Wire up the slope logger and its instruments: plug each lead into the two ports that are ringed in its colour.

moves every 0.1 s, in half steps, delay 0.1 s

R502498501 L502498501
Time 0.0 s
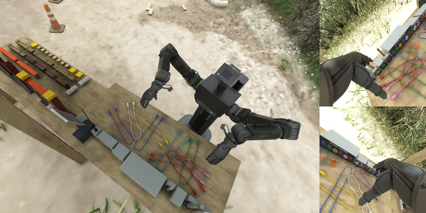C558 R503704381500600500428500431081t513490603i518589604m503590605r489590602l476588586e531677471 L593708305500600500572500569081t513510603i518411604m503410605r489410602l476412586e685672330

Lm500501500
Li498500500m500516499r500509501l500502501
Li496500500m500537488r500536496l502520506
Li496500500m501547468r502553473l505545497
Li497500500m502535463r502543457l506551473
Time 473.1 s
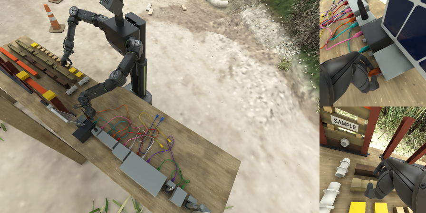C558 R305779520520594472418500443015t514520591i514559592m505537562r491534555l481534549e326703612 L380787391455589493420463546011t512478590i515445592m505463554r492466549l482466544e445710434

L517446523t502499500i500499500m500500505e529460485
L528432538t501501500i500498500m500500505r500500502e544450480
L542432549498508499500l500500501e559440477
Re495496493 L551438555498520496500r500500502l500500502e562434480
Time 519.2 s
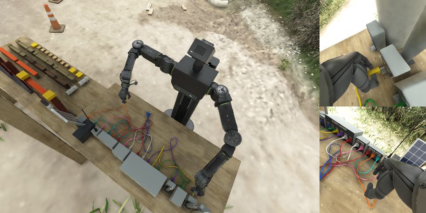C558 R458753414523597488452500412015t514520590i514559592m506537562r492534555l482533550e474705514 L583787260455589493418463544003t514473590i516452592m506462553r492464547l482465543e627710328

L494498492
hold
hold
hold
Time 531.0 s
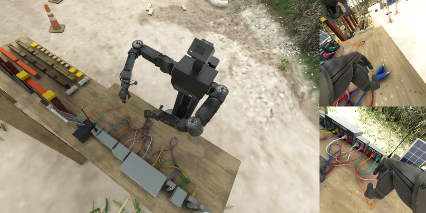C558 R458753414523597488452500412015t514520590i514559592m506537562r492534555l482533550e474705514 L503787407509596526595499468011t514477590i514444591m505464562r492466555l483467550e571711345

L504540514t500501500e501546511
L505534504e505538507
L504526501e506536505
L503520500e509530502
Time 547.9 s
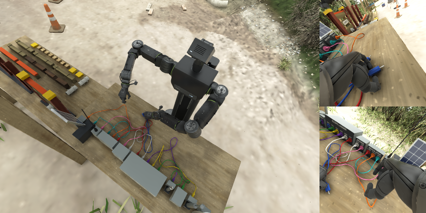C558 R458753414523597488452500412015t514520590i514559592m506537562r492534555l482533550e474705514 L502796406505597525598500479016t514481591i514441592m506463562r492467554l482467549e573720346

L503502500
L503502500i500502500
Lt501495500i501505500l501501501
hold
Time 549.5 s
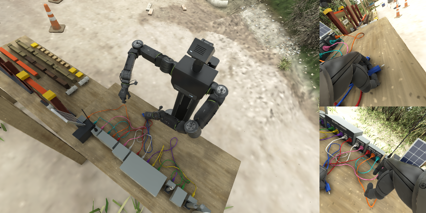C558 R458753414523597488452500412015t514520590i514559592m506537562r492534555l482533550e474705514 L502797406505597525598500479003t515472589i516451590m506463558r492466552l483468547e573720346

Lr500500498l500500498
hold
Li504521485m500500498r500500498l500499498
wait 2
Lm500500498r500499499l500499499
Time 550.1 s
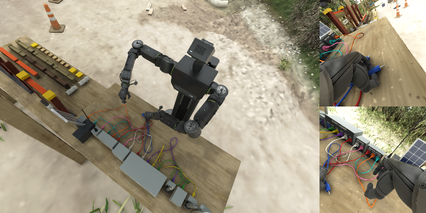C558 R458753414523597488452500412015t514520590i514559592m506537562r492534555l482533550e474705514 L502797406505597525598500479003t515472590i516451591m506463554r492466549l482466544e573720346

L503494500
L503486500
L503474500
L503460500m500499499r500499499l500499499
L502448501
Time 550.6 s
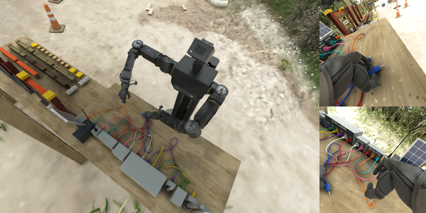C558 R458753414523597488452500412015t514520590i514559592m506537562r492534555l482533550e474705514 L502794406505597525598500479003t515472590i516451591m506463553r492466548l482465543e573718345

L502442501e495452490
L503442500
L504450501r499499499
L504462501
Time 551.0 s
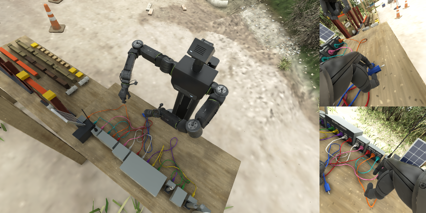C558 R458753414523597488452500412015t514520590i514559592m506537562r492534555l482533550e474705514 L502785406505597525598500479003t515472590i516451591m506462552r492465547l482465543e573712343

hold
hold
hold
hold
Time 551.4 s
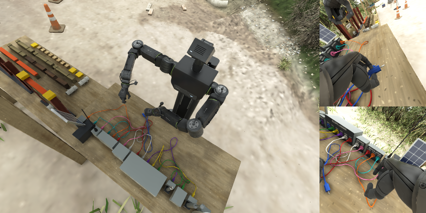C558 R458753414523597488452500412015t514520590i514559592m506537562r492534555l482533550e474705514 L502782406505597525598500479003t515472590i516451591m506462552r491464547l482465542e573710343

L505492491500492500500
L510484479500482497500
L515472465500468497500
L518464452500458494500
L522460445500452494500
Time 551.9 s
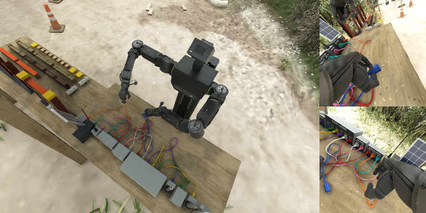C558 R458753414523597488452500412015t514520590i514559592m506537562r492534555l482533550e474705514 L503780403504597526599499489003t515472590i516451591m506462552r491464547l482465542e577710340

L523460440501450493500
L524464439501450493500e539490476
L524470436501450493500e538488477
L525476434501450493500e535490480
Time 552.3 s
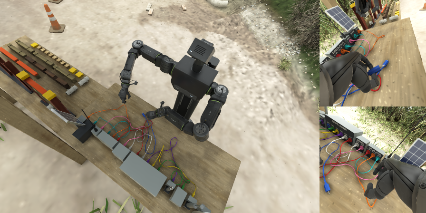C558 R458753414523597488452500412015t514520590i514559592m506537562r492534555l482533550e474705514 L506774393500596527598495516003t515472590i516451591m506462552r491464547l482465542e584709336

L528484431501448493500e537496482
L529490433502448494500e540500482
L531496431502448494500
L531502431502450494500
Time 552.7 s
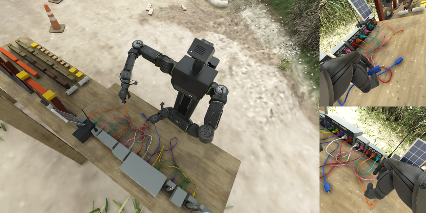C558 R458753414523597488452500412015t514520590i514559592m506537562r492534555l482533550e474706514 L510771383496596528590491543003t515472590i516451591m506462552r491464547l482465542e590709333

L531504431502450494500
L531506431504450495500
L531506431504450495500
L531506431504450495500e532502491
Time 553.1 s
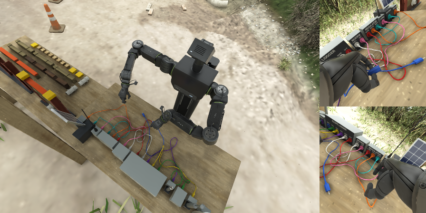C558 R458753414523597488452500412015t514520590i514559592m506537562r492534555l482533550e474706514 L514772373492596528577488563003t515472590i516451591m506462552r491464547l482465542e595710331

L531506431505450494500
L531506431507448495500e525492493
L531506431505448497500e519482493
L531504431505448497500e518472492
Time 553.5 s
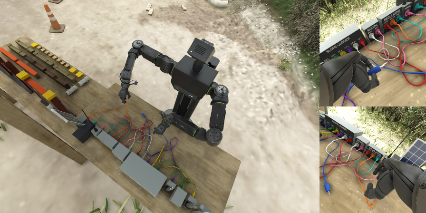C558 R458753414523597488452500412015t514520590i514559592m506537562r492534555l482533550e474705514 L519773361486595528553483583003t515472590i516451591m506462552r491464547l482465542e602710329

L531504431505450497500e515462492
L531504431505450497500e514466493
L529504433507450498500e510462495
L529504433507450498500e511474496
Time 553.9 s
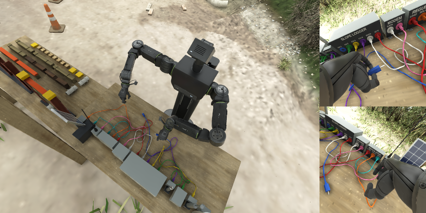C558 R458753414523597488452500412015t514520590i514559592m506537562r492534555l482533550e474705514 L523774350480594527528480594003t515472590i516451591m506462552r491464547l482465542e604705328

L531504431506448500500e511474496
L531504431506448500500e511472496
L531506431506448500500e510484498
L528504431507450501500e513492498
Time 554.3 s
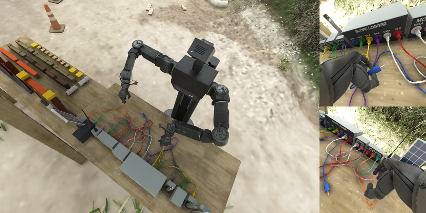C558 R458753414523597488452500412015t514520590i514559592m506537562r492534555l482533550e474705514 L527775339473593523501476597003t515472590i516451591m506462552r491464547l482465542e606701328

L529506433507450501500t504479487e518504497
L531506431507450501500e518506497
L531506431507450501500e513494498
L531506431506448502500e504486498
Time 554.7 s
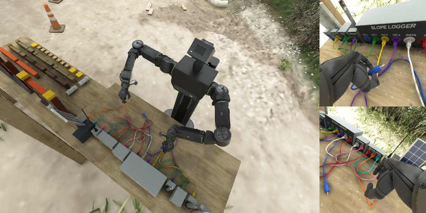C558 R458753414523597488452500412015t514520590i514559592m506537562r492534555l482533550e474705514 L532776328467592519475472593003t516472590i516452591m506462552r491464547l482465542e609701327

L529504433506448502500e504486498
L529504433505448504500
L529506433506450502500
L528508431505450504500
